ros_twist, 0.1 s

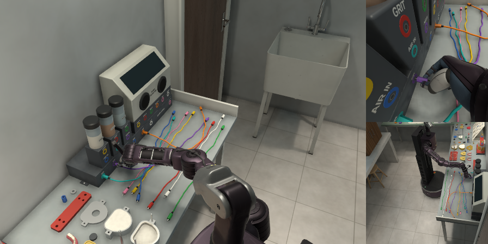R 717 -223 40, 53 40 -75, 21 -92 -34, 1, tips 11 31 103, 14 50 106, 5 37 53, -9 36 47, -18 35 43. Base. Camera -97 304 1012, 51 -60 -62, -76 -65 0

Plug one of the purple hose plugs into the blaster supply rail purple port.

twist: {linear: {x: 0.012, y: 0.009, z: 0.002}, angular: {x: 0.00, y: 0.00, z: 0.00}}
gripper: {position: 0.000}
thumb: {thumb_x: 0.013, thumb_y: -0.003, thumb_z: 0.007}
index: {index_x: 0.000, index_y: 0.000, index_z: 0.000}
middle: {middle_x: 0.000, middle_y: 0.000, middle_z: 0.000}
ring: {ring_x: 0.000, ring_y: 0.000, ring_z: 0.000}
little: {little_x: 0.000, little_y: 0.000, little_z: 0.000}
cmd_vel: {linear: {x: 0.000, y: 0.000}, angular: {z: 0.00}}
